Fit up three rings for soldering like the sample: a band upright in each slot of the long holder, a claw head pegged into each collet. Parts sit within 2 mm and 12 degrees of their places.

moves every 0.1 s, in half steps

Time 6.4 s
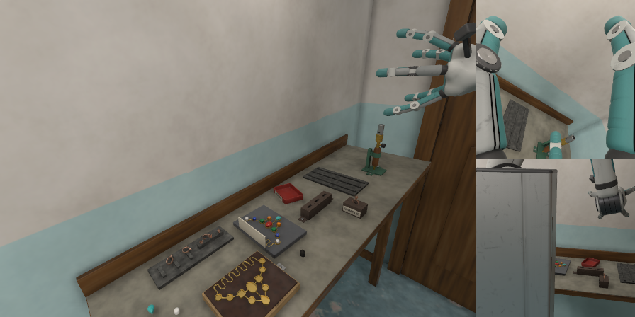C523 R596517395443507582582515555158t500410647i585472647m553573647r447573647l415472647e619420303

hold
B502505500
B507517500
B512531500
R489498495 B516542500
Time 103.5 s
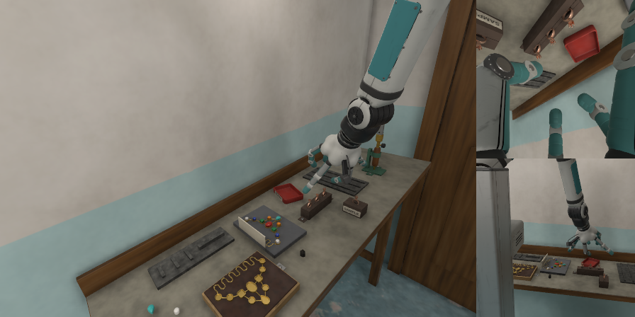C523 R561584409488582556461444574060t500462646i606466635m522531647r478531647l388464630e575443326

done
